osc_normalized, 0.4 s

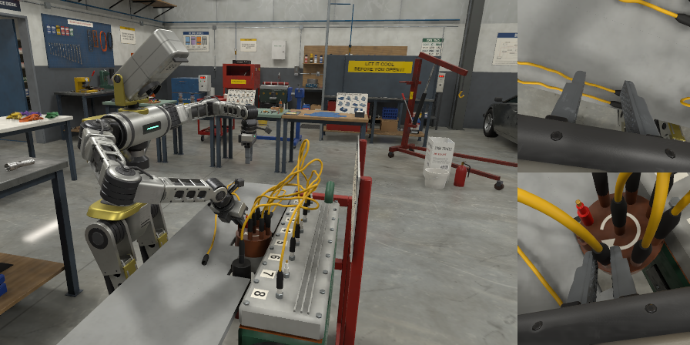R 455 -44 84, 17 65 -74, 97 -23 2, 16. L 361 358 198, 0 0 -100, 11 -99 0, 41. Base. Camera 830 -1159 610, -26 92 -28, 96 27 2

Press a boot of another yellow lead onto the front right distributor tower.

[0.000, 0.000, -0.043, 0.000, 0.000, 0.000, 1.00, 0.000, 0.000, 0.000, 0.000, 0.000, 0.000, 0.26, 0.000, 0.000, 0.000]
